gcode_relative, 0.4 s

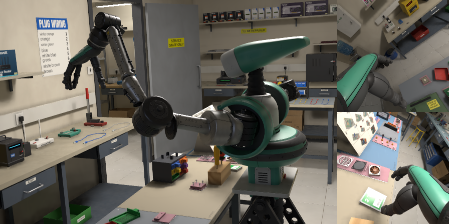R 277 -757 179, 24 -5 -97, -19 -98 0, 79, tips 15 0 125, 23 94 125, 6 94 125, -10 40 66, -21 39 60. L 482 331 625, 0 -1 -100, -100 1 0, 96, tips 15 12 123, 21 -106 124, 4 -106 125, -13 -107 122, -28 -104 102. Base. Camera -289 1462 763, 39 -90 -18, -92 -39 -6

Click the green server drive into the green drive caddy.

T1 G91 G1 X-0.1 Y-0.5 Z-70.7 A-0.3 B-0.6 C-0.7 S78.4
